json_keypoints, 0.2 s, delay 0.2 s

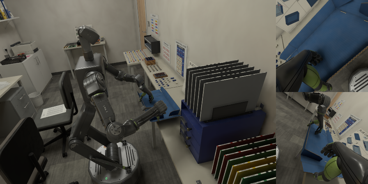R 416 -226 106, 5 21 -98, 26 94 21, 65, tips 15 7 125, 21 88 125, 4 88 125, -12 88 122, -27 87 110. L 392 80 29, -29 2 -96, -95 10 29, 77, tips 15 2 124, 20 -91 125, 4 -90 125, -12 -87 121, -27 -87 110. Base. Camera 180 -1101 834, 11 86 -50, 98 -19 -10
{"right": {"points": [410.2, -250.5, 223.4, 405.0, -265.8, 97.1, 427.1, -185.4, 115.3], "thumb": [14.6, 7.2, 125.0], "index": [21.0, 87.6, 125.4], "middle": [4.3, 87.6, 124.9], "ring": [-12.2, 87.9, 122.0], "little": [-26.9, 86.8, 109.8]}, "left": {"points": [427.1, 78.0, 143.5, 345.6, 85.5, 43.1, 438.1, 75.3, 14.5], "thumb": [15.0, 1.8, 124.4], "index": [20.4, -91.0, 124.6], "middle": [3.7, -90.2, 124.9], "ring": [-12.1, -86.6, 121.3], "little": [-27.3, -86.5, 110.0]}, "base": [0.0, 0.0, 0.000]}

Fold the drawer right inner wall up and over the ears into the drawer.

{"right": {"points": [406.4, -324.8, 197.3, 399.1, -343.2, 71.3, 426.8, -263.3, 87.4], "thumb": [14.6, 6.1, 124.0], "index": [20.9, 87.0, 125.3], "middle": [4.3, 87.7, 124.9], "ring": [-12.1, 87.2, 122.0], "little": [-27.7, 90.3, 108.4]}, "left": {"points": [425.4, 78.2, 131.0, 341.4, 87.0, 33.6, 430.2, 77.1, 2.1], "thumb": [14.8, -0.6, 124.8], "index": [21.2, -90.6, 125.1], "middle": [3.7, -90.9, 125.4], "ring": [-12.2, -86.4, 121.3], "little": [-27.6, -88.4, 109.1]}, "base": [-0.1, 0.0, 0.000]}
